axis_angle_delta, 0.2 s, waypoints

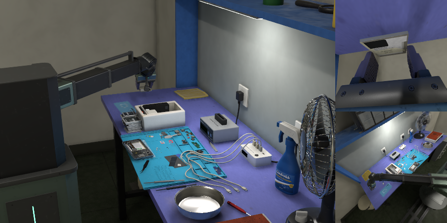R 574 -678 70, 56 -6 -83, 11 99 0, 57. Camera -1479 70 762, 86 -37 -36, -40 -92 -1

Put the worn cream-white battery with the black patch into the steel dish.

position: 0.0 0.0 2.5; rotation: 0.10 1.00 -0.01 1.1; gripper: 5.4
